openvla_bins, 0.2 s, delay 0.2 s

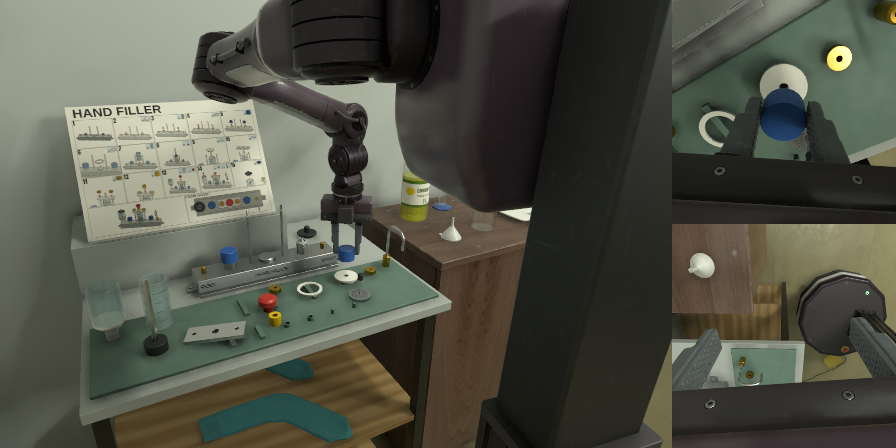R 427 -228 992, -1 93 38, 55 32 -77, 110. L 24 54 1015, 0 92 38, 99 5 -11, 37. Camera 531, 1 -92 -39

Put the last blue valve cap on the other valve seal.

128 128 128 128 128 128 255 100 112 146 127 125 126 72
